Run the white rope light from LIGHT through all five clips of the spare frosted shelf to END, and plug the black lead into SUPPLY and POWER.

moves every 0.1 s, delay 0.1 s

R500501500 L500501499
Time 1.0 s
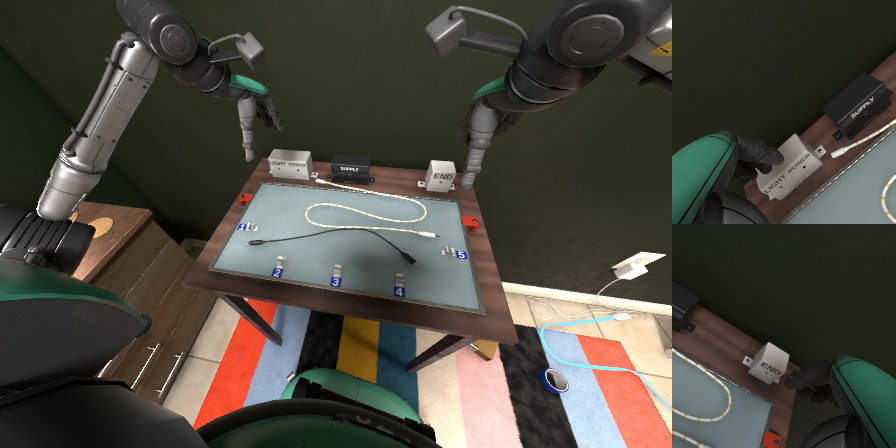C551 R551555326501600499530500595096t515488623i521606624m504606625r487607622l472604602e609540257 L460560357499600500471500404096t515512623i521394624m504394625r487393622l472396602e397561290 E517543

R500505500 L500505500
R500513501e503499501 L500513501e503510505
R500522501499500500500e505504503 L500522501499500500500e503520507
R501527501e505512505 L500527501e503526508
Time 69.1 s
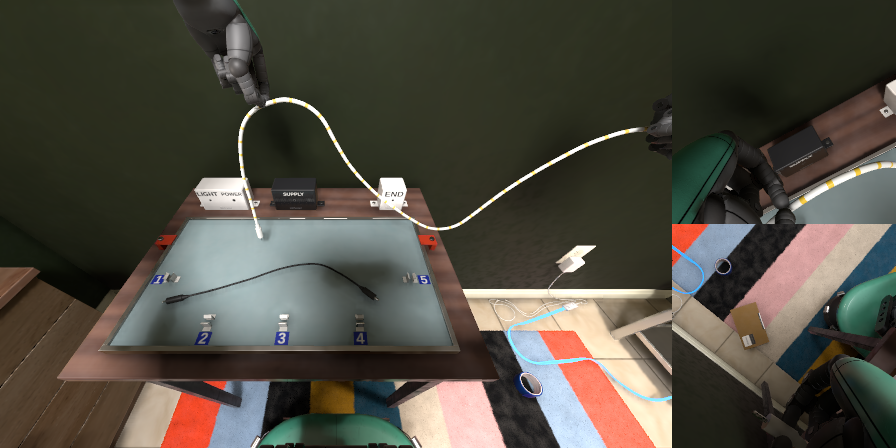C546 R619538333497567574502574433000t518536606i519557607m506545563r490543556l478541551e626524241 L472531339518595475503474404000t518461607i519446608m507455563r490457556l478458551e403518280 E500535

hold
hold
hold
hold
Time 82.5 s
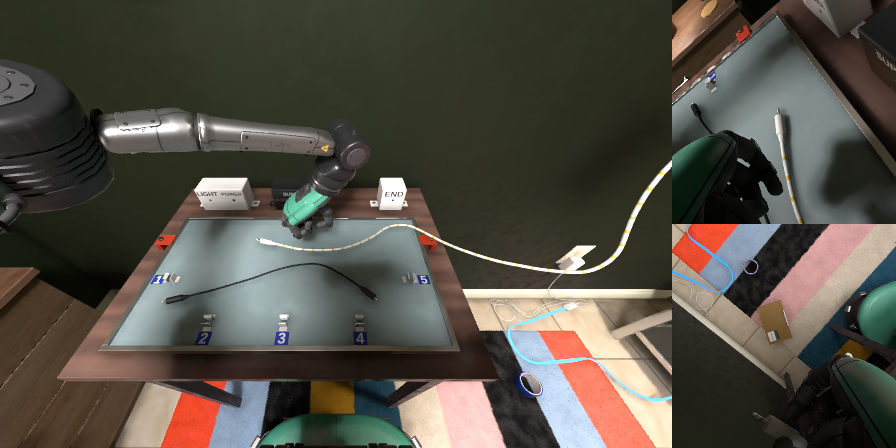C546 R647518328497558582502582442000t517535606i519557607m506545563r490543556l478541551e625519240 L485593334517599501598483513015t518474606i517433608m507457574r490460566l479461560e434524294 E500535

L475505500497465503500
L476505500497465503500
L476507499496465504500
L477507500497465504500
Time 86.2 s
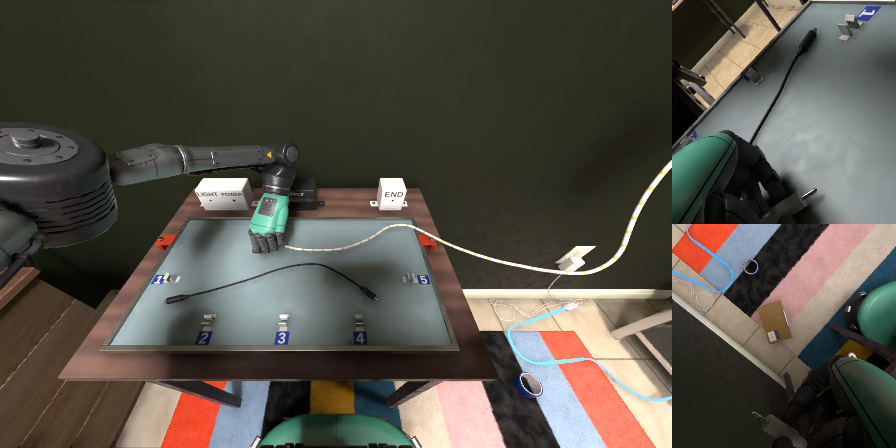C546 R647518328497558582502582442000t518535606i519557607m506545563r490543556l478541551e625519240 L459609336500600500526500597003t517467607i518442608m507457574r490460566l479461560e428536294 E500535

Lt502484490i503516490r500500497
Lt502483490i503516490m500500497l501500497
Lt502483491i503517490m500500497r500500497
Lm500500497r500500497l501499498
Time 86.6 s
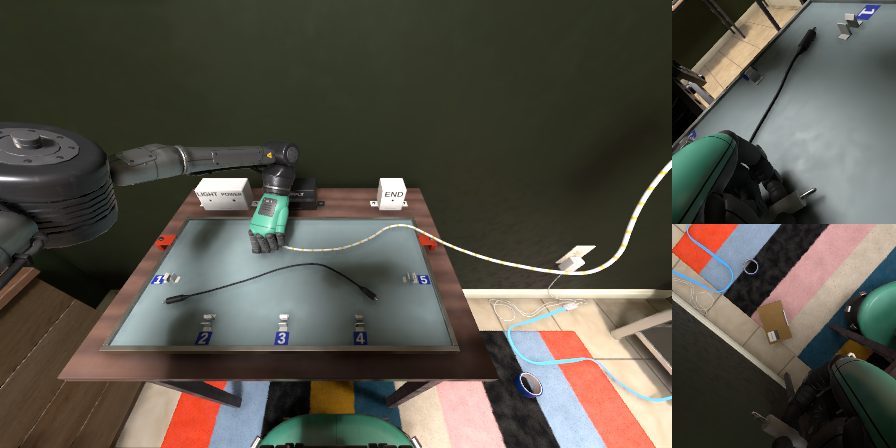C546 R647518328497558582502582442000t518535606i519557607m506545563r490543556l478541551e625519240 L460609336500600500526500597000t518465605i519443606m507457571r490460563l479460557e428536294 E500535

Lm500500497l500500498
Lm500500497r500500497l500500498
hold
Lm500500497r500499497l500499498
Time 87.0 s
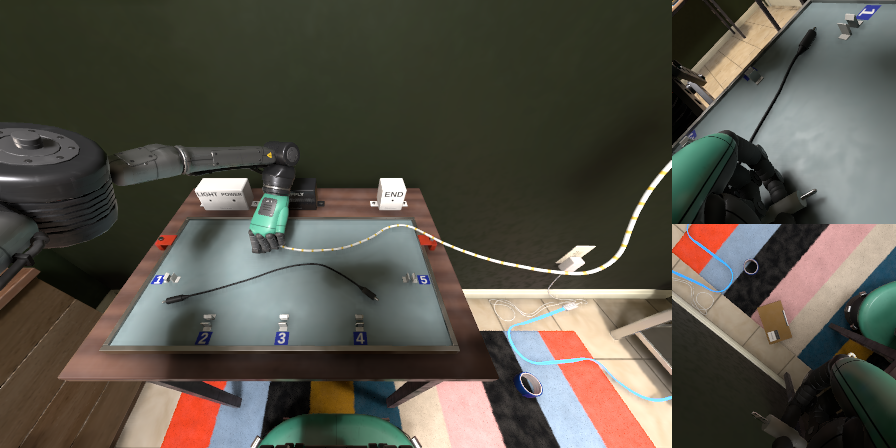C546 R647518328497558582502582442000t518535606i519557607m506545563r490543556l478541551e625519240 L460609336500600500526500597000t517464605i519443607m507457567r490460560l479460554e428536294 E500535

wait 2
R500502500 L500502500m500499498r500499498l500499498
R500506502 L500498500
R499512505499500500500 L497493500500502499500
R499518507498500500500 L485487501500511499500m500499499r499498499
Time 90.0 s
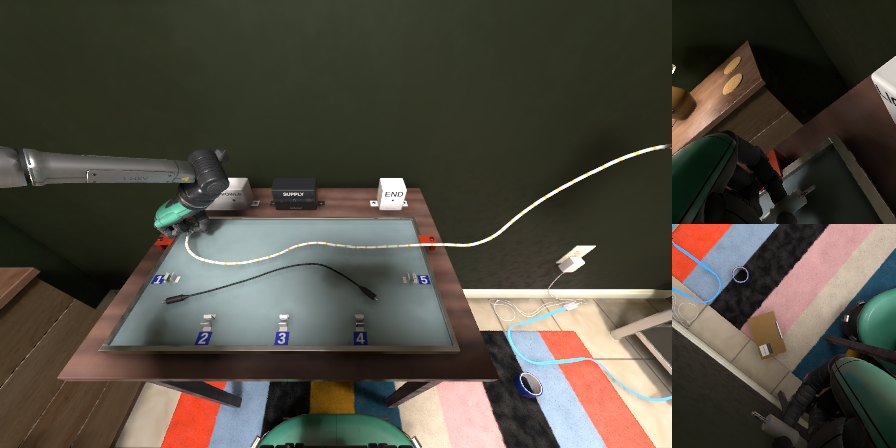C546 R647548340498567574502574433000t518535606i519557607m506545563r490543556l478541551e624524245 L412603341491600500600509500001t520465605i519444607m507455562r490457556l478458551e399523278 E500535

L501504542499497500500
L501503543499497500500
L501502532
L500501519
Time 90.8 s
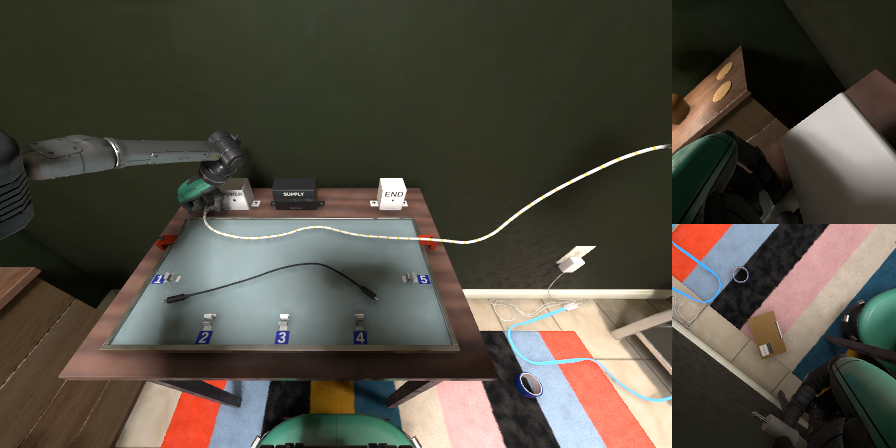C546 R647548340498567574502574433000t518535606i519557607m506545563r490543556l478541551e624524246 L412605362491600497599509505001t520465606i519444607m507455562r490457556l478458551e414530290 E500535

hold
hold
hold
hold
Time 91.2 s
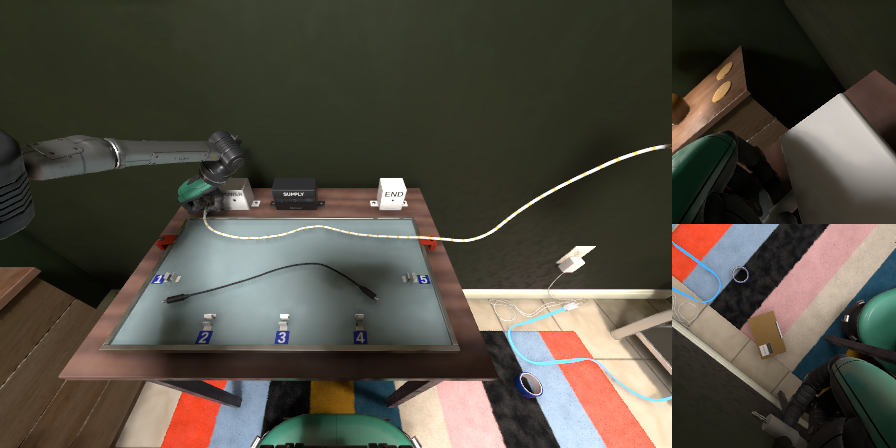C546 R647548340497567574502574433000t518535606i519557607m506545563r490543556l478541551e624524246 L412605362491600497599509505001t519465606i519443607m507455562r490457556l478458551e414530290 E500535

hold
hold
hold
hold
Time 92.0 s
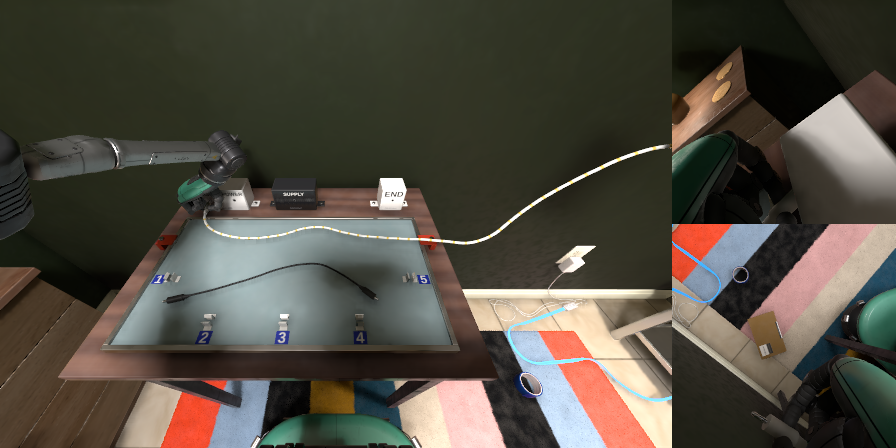C546 R647548340497567574502574433000t518535606i519557607m506545563r490543556l478541551e624524246 L412605362491600498599509505001t518465606i519443608m507455562r490457556l478458551e414530290 E500535

hold
hold
L500500498
L500500492
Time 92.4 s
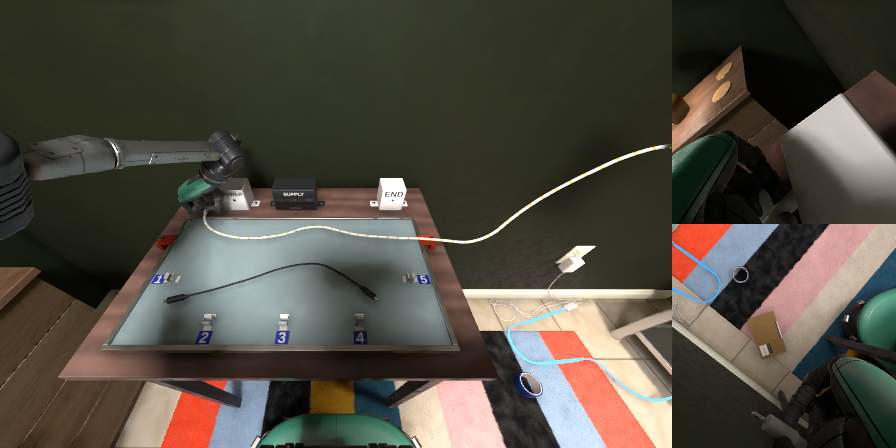C546 R647548340497567574502574433000t518535606i519557607m506545563r490543556l478541551e624524246 L412605362491600498599509505001t518465606i519443608m507455562r490457556l478458551e414530290 E500535

L499501486
L499501484
L500500489
hold
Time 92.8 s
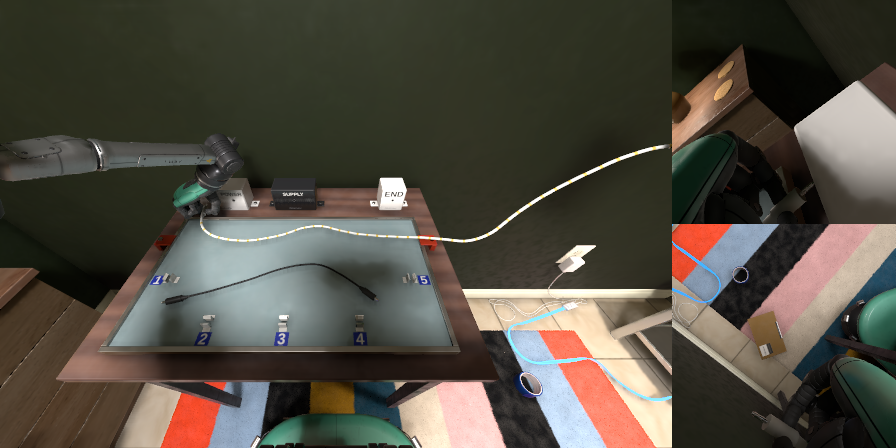C546 R647548339497567574502574433000t518535606i519557607m506545563r490543556l478541551e624524245 L412605356491600498600509504001t519465606i519444607m507455562r490457556l478458551e410528286 E500535

hold
L500502500
Rt503516492i504483488 Lt500484491i504517487
L499501502500502500500
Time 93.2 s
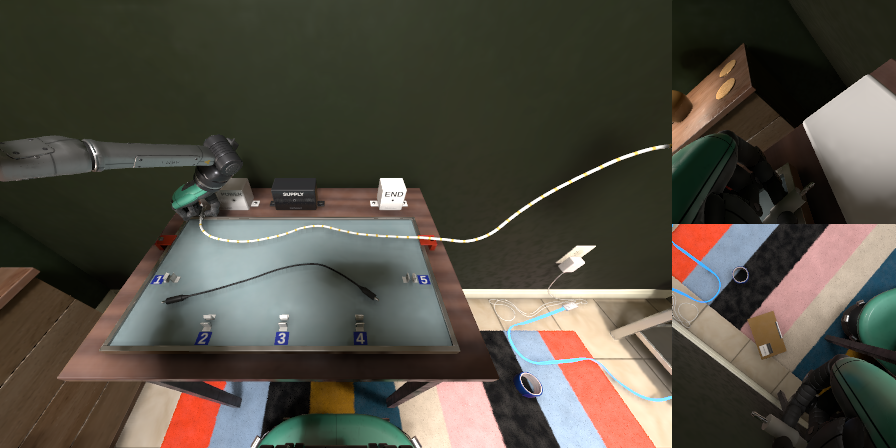C546 R647548339497567574502574433000t518535606i519557607m506545563r490543556l478541551e624524245 L412604356491600498600509504001t519465606i519444607m507455562r490457556l478458551e409528286 E500535

L499500504500505500500
L500500506499508500500
L500501507499510500500
L500501507500510500500
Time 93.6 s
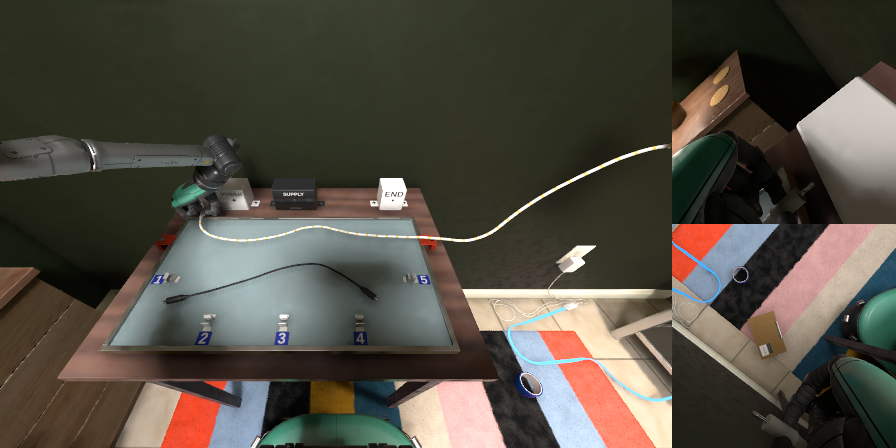C546 R647548339497567574502574433000t518535606i519557607m506545563r490543556l478541551e624524245 L412604357491600498600509498001t519465606i519444607m507455562r490457556l478458551e409528286 E500535

L499501505500507500500
L499500503500504500500
hold
hold
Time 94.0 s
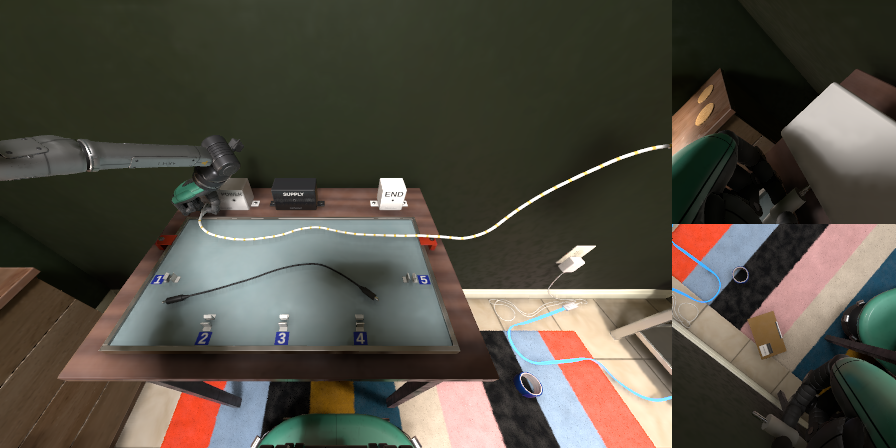C546 R647548339497567574502574433000t518535606i519557607m506545563r490543556l478541551e624524245 L411604359491600498599509488001t519465606i519444607m507455562r490457556l478458551e408527286 E500535

hold
L501501503
L501501505
L501501507
L500501507
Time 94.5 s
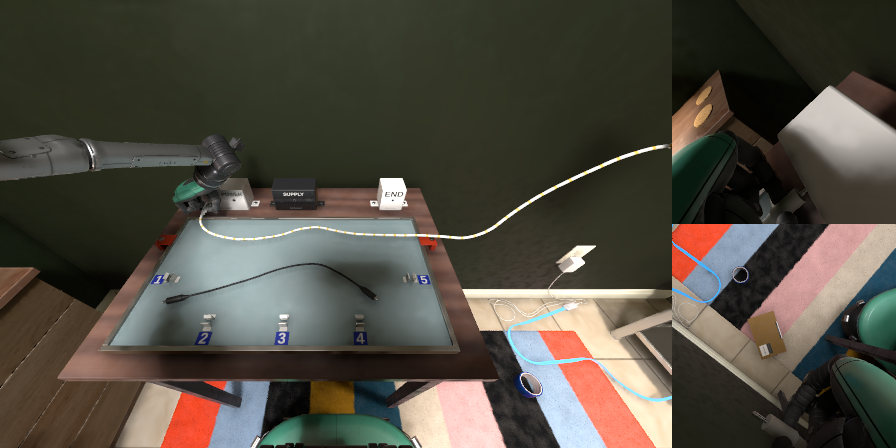C546 R647548340498567574502574433000t518535606i519557607m506545563r490543556l478541551e624524245 L412604360491600498599509487001t519465606i519444607m507455562r490457556l478458551e409528286 E500535

hold
hold
hold
hold
L501501504
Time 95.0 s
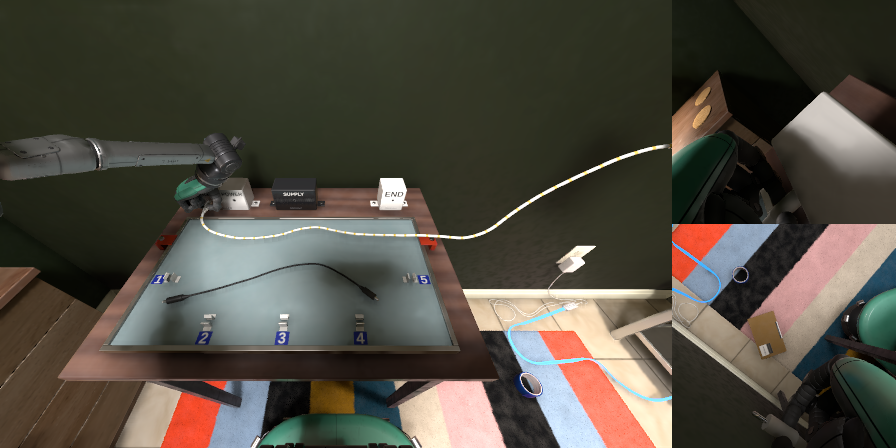C546 R647548340498567574502574433000t518535606i519557607m506545563r490543556l478541551e624524245 L412604362491600498599509488001t519465606i519444607m507455562r490457556l478458551e410528287 E500535

L502501507
L503501511
L504501512
L504500513
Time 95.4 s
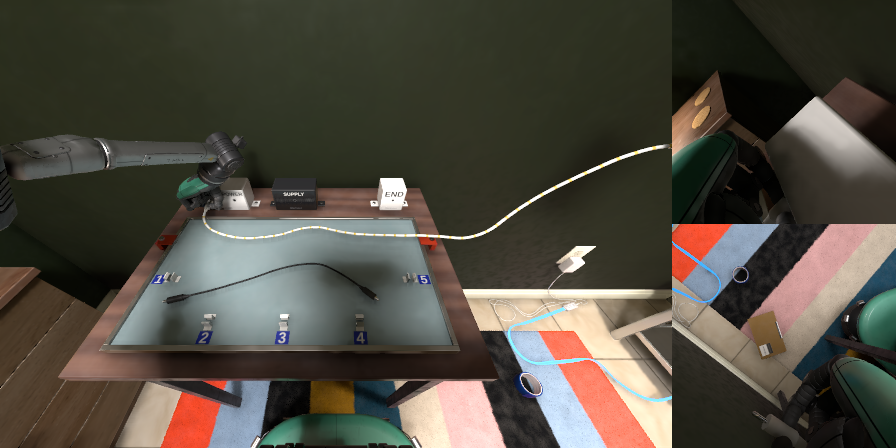C546 R647548340498567574502574433000t518535606i519557607m506545563r490543556l478541551e624524246 L412604364491600498599509488001t518465606i519443607m507455562r490457556l478458551e412529288 E500535

L504501510
L504501509
L504501508t504483490i504517489
hold
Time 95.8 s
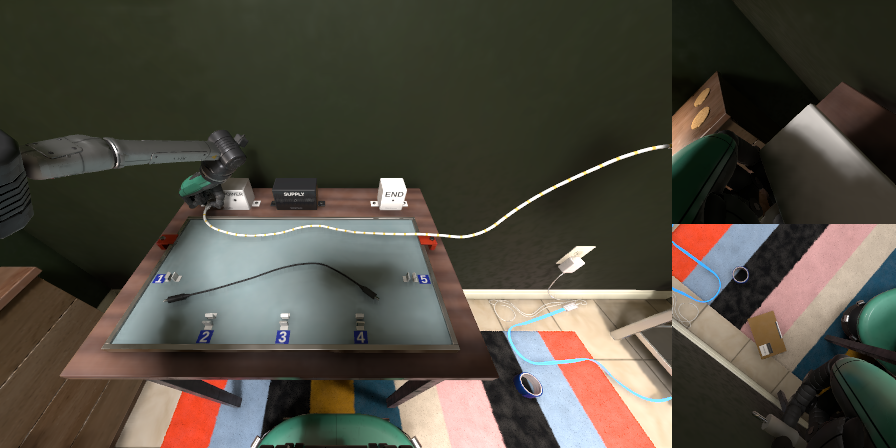C546 R647548340498567574502574433000t518535606i519557607m506545563r490543556l478541551e624524246 L412604366491600498599509488001t516464605i519443607m507455562r490457556l478458551e415530290 E500535

hold
hold
L504501506t502491496i502510495
L504501504t500501500i500501500
L503500502i500500499
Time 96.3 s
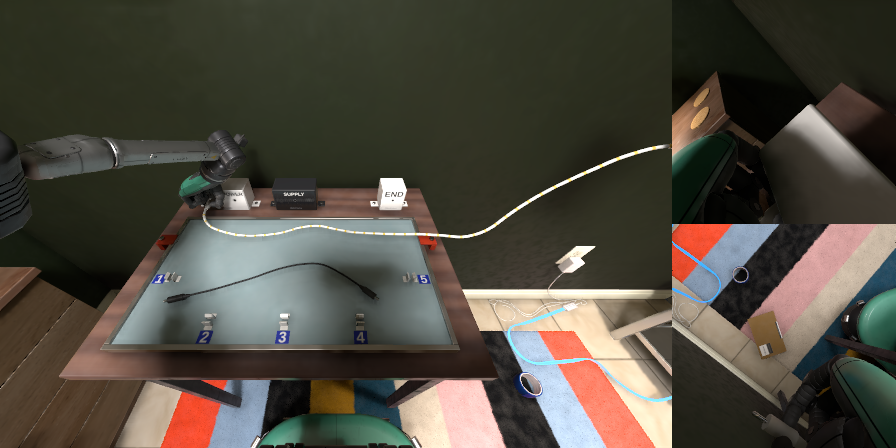C546 R647548340498567574502574433000t518535606i519557607m506545563r490543556l478541551e625524246 L412604366491600499599509488001t515464605i518442608m507455562r490457556l478458551e414530290 E500535

L502501500t500502500i500500499
L502500499t500503500i500500499
Lt500503500i500499499
L502494500t500508501i499492499m500501504r500502504l501502502
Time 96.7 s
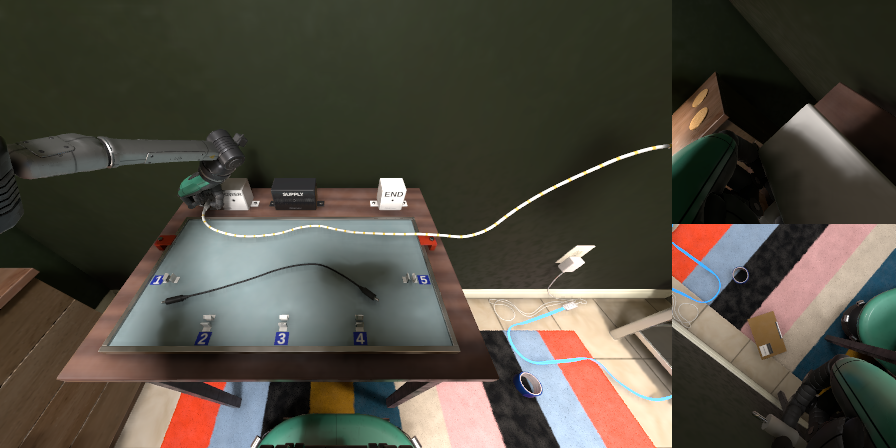C546 R647548339498567574502574433000t518535606i519557607m506545563r490543556l478541551e624524245 L412604365491600499599509488006t515467605i518438608m507455562r490457556l478458551e413529288 E500535

L503488499500499500500t501509500i499488498m500502507l501503503
L509482494500495500500t501508501i499489499m500501508r500502507l500502505
L519480487500489500500i499496500m500501507
L532483479501482500500m500500505l500500503
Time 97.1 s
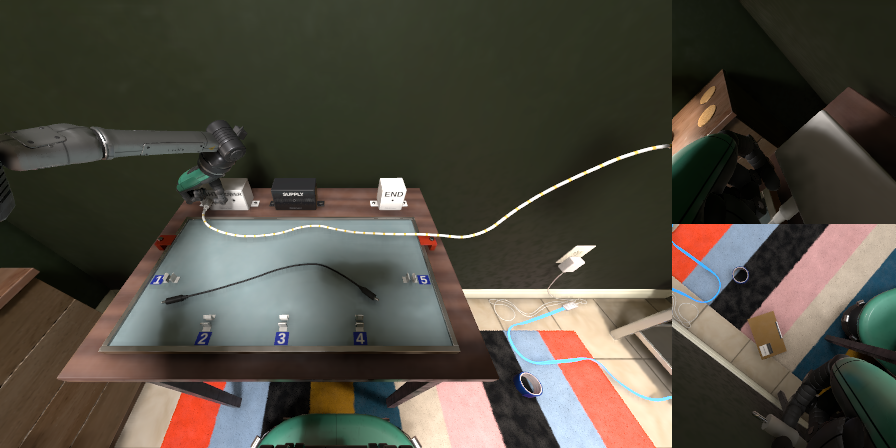C546 R647548339498567574502574433000t518535606i519557607m506545563r490543556l478541551e624524245 L415598364491600498599508493020t516476606i517427607m507456570r490459561l478461555e413527288 E500535

L541488473501476500500i500502501r500500502
L545493469501472499500r500500502l501500502
L545495468501470499500r500500502e519497507
L542498469501468499500r500500502l501500502e520496507
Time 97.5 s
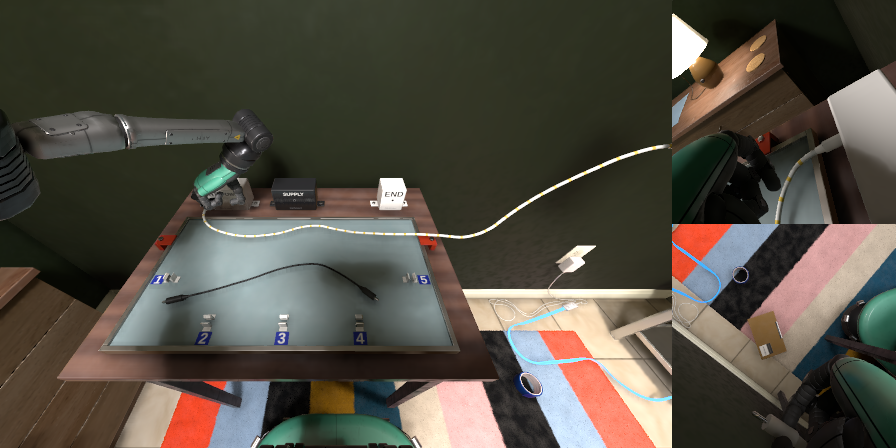C546 R647548340498567574502574433000t518535606i519557607m506545563r490543556l478541551e624524245 L432593352493600498596507527020t516477606i517428608m507457574r490459565l478461558e418525290 E500535

L539502471501466499500e521496507
L536506473501465499500l500500501e517498505
L534506474501464499500e511499503
L532508474501464499500e504504502
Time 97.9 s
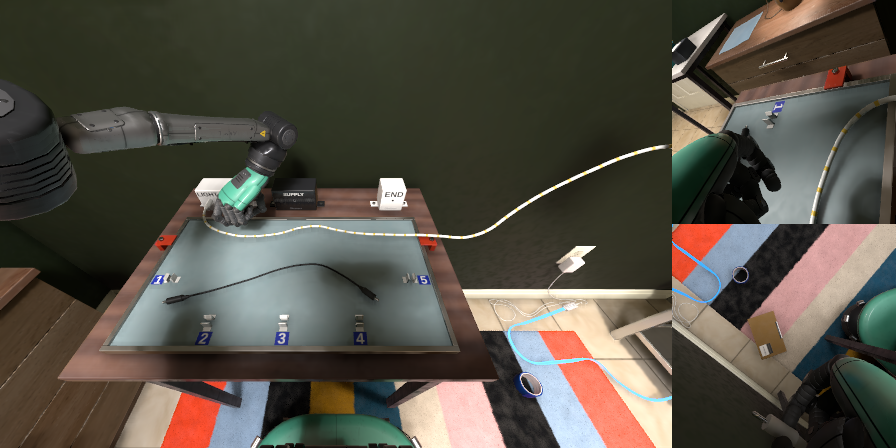C546 R647549340498567574502574433000t518535606i519557607m506545563r490543556l478541551e624524245 L448594341495600498572505569020t516477606i517428608m507457574r490459566l479461559e426525293 E500535

L532509475501465499500
L531509475501465499500
L532509475502465499500
L532509474502465498500
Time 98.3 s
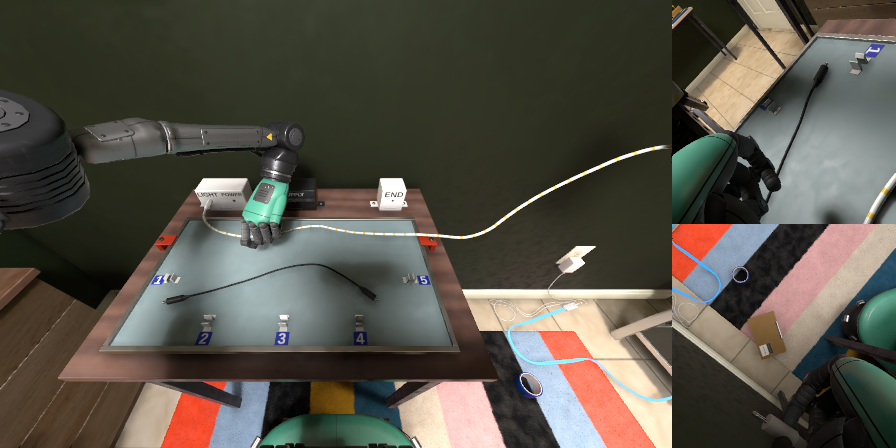C546 R647549340497567574502574433000t518535606i519557607m506545563r490543556l478541551e624524245 L462597330497600498530503596020t516477606i517428608m507457574r490459566l478461560e426528293 E500535

L531508475501465498500
L527507478501470498500
L521507483501477499500
L512505491500486499500
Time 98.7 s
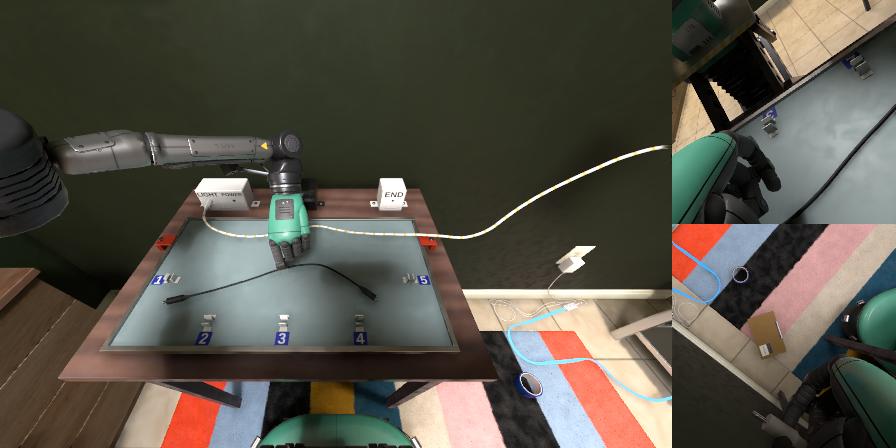C546 R647549340497567574502574433000t518535606i519557607m506545563r490543556l478541551e624524245 L474599321499600500485500599020t516477606i517428608m507457574r490459566l478461560e420530291 E500535

hold
L500501500
hold
L500502499t501498500i501503500
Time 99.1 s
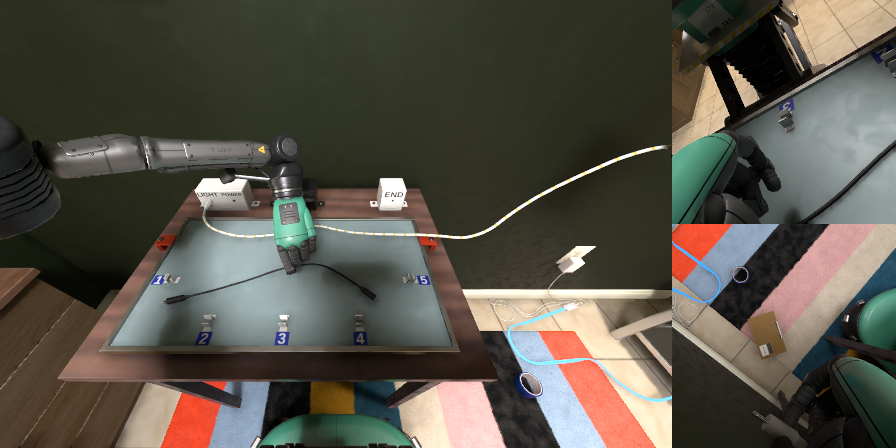C546 R647549340497567574502574433000t518535606i519557607m506545563r490543556l478541551e624524245 L476600320500600500477500597020t516477606i517428608m507457574r490459566l478461560e418530291 E500535

L500510499t501495500i501505500
L500518499i501505500
L500520500i500505500e503500501
L500517500i500505500e502500501
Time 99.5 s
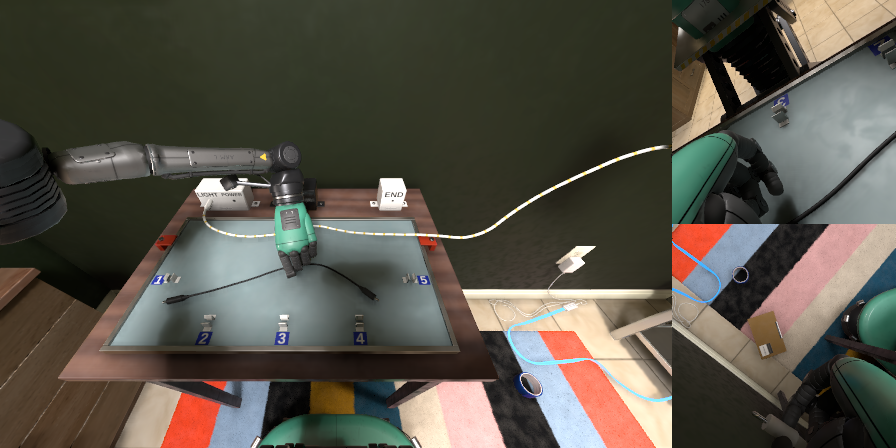C546 R647549340498567574502574433000t518535606i519557607m506545563r490543556l478541551e624524245 L476605319500600500477500597013t517473606i518433608m507457574r490459566l478461560e418532291 E500535

L500513500t500499500i500505500
L499510499t500498500i500505500
Lt500497500i500505500
Lt500496500i500505500
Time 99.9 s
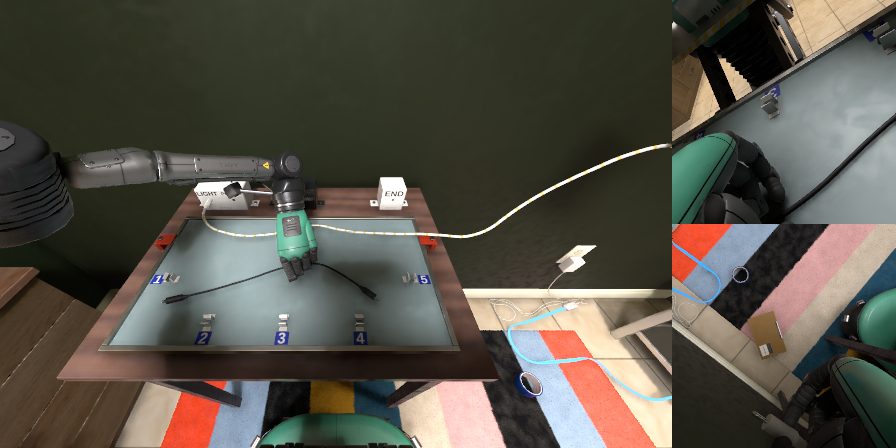C546 R647548339497567574502574433000t518535606i519557607m506545563r490543556l478541551e624524245 L476608319500600500477501597008t517471606i518439608m507457574r490459566l478461560e419533291 E500535

Lt500496500i500505500
Lt500496500i500505500
Lt500496500i500504500
Li500504500
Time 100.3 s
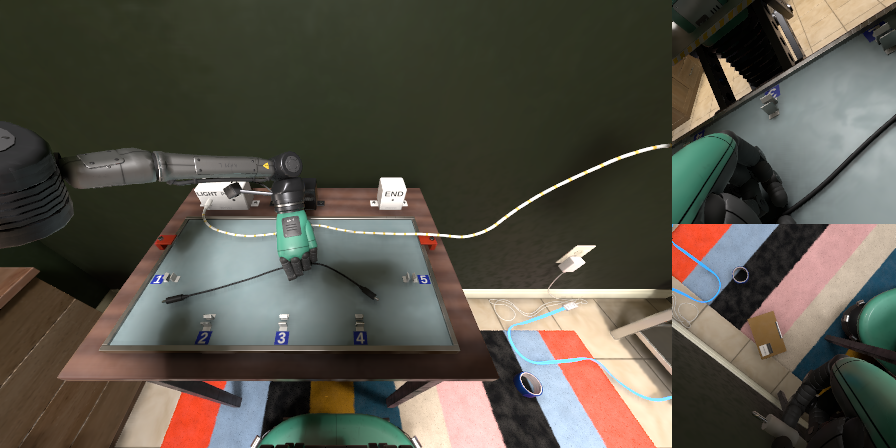C546 R647548339497567574502574433000t518535606i519557607m506545563r490543556l478541551e624524245 L476608319500600499477501597001t517466606i519445607m507457574r490459566l478461560e419533291 E500535

L500498500t500497500i500504500
L500492502501500500500t500497500
L503483508503502500500t500496500i500502500m499500501
L507477514506505501500t500496500
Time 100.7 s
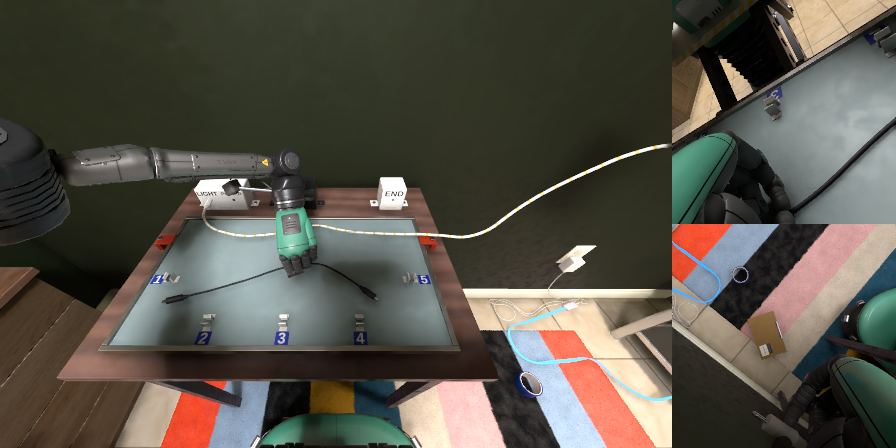C546 R647548339498567574502574433000t518535606i519557607m506545563r490543556l478541551e624524245 L476606320500600501477500597000t517463606i519448608m507457574r490459566l478461560e419532291 E500535

L511474520508507502500t500496500
L513476524509508502500t500500499
L512491526505507501500t501493496i501508496m500500498r500500499l501500499
L510508524500506500500t502486491i503514491m500500497r500500497l501500497
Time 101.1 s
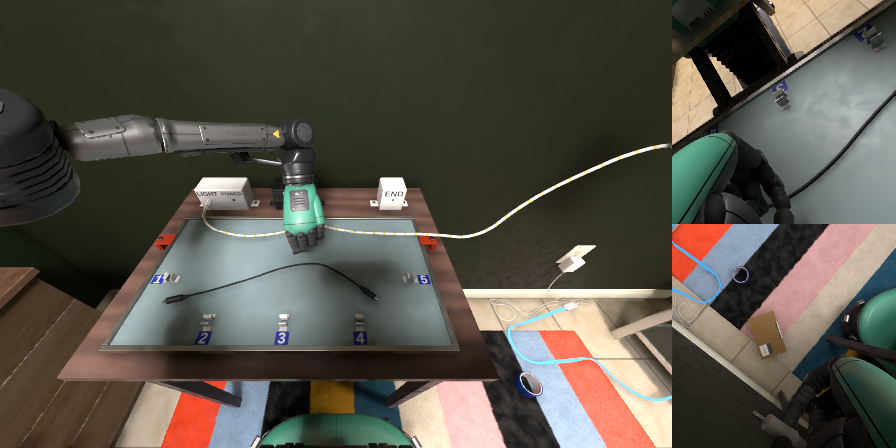C546 R647548339498567574502574433000t518535606i519557607m506545563r490543556l478541551e624524245 L481596329499599512487488599000t517461607i519448608m506457574r490459566l478461560e425527293 E500535

L506523517497504500500t502490494i502510493m500500497
L503529509496501500500t501494497i501505497m500500497r500500497l501499497
L500525503496500500500t500499499i500501499m500500497r500500497l501499497
L500517501i500500499m500500497
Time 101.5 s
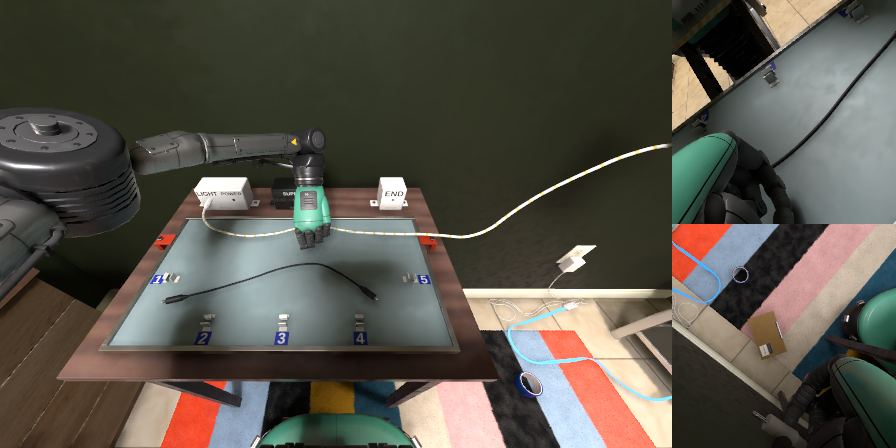C546 R647548339498567574502574433000t518535606i519557607m506545563r490543556l478541551e624524245 L483605335499600506491494599000t517460606i519450607m506457570r490459563l479461556e435533295 E500535

L500509500m500500497r500500497l500500498
L500504500m500499498r500499498l499499499
Lr500499499
Lt501499499m500500501l500500501
L499500499r500500501
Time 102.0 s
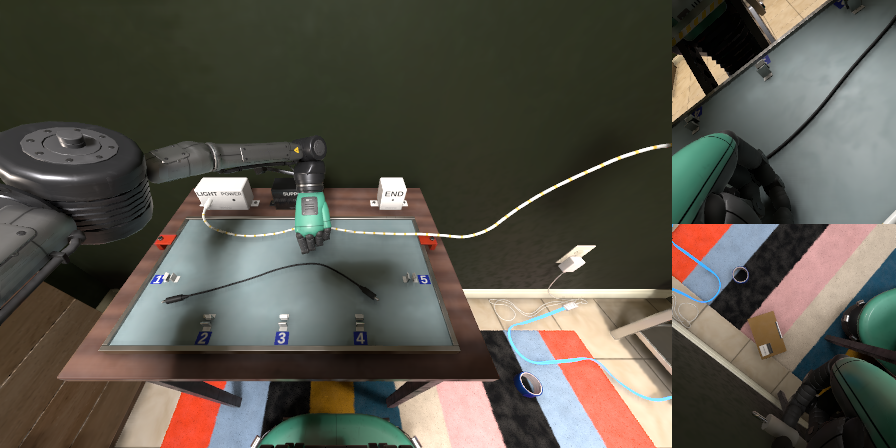C546 R647548339497567574502574433000t518535606i519557607m506545563r490543556l478541551e624524245 L483608335499600505492494600000t517460606i519449607m506456567r490459560l478459554e438536296 E500535

L497497495t501502500i500497500m500500502r500500502l501500502
L495494490t500508502i499490501m500499503l500500503
L493492484499498499500t500511500i498486501m500499504r500500502l500500503
L491491479498496499500t500510501i498488501r500500502
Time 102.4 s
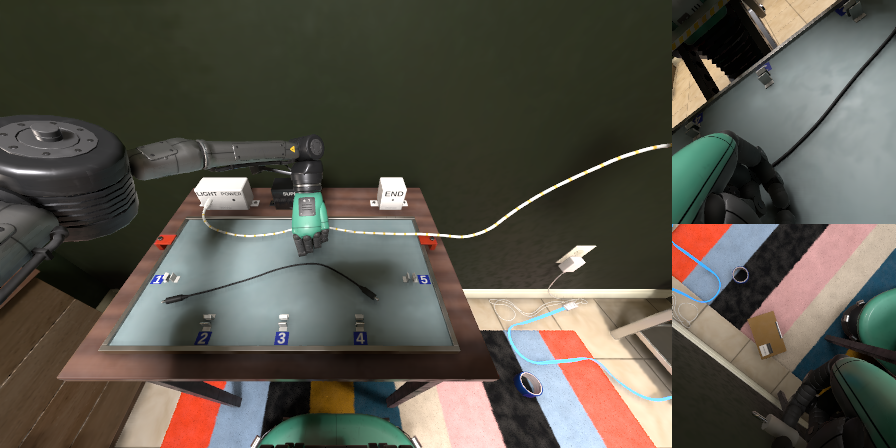C546 R647548339497567574502574433000t518535606i519557607m506545563r490543556l478541551e624524245 L482606332499600506491494599001t518465607i519443608m506456570r490459562l478460556e434535295 E500535

L490494477497494500500t500505500m500500502r500500502l500500502
L490497477497492500500t500502500m500500502r500500502e474489492
L491499480497492499500r500500502e477490492
L493500484497493499500m500501501l501501501
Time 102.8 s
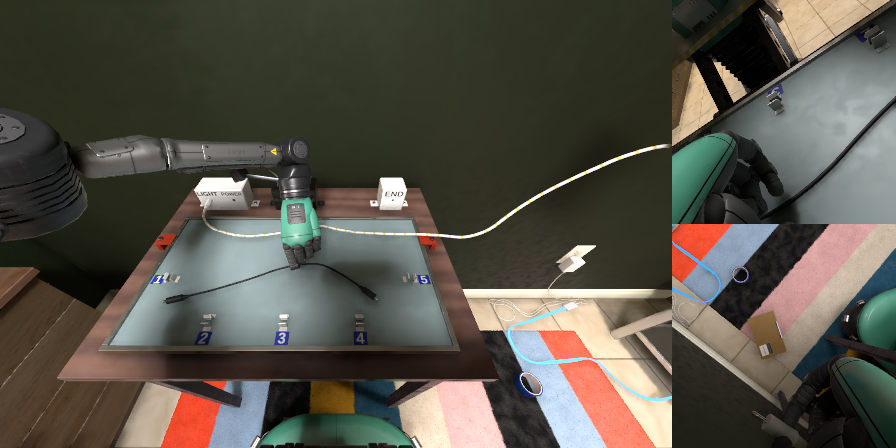C546 R647548339497567574502574433000t518535606i519557607m506545563r490543556l478541551e624524245 L478603323500600502482498598013t518472606i517433608m506456573r490459564l478460559e423531293 E500535

L496501491t500499500i500501499m500501501r500501501
L498501497499498500500r500501501
hold
hold
